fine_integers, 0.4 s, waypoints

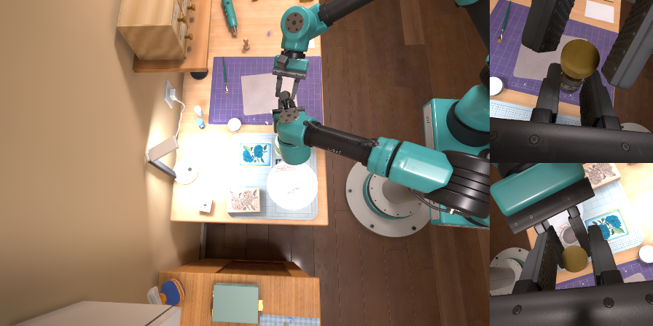R 725 -81 342, 10 78 -61, 99 -14 -1, 35. L 721 -71 289, 14 -88 -46, -99 -16 0, 23. Camera 755 340 1118, 9 -25 -97, -99 -9 -7
72506,-8148,34208,-18086,-15659,-8736,3481,72121,-7061,28911,16995,-14393,10331,2304

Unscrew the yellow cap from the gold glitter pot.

72593,-8245,34186,-20931,-13072,-10102,3481,71768,-7194,28982,19457,-12140,11778,0
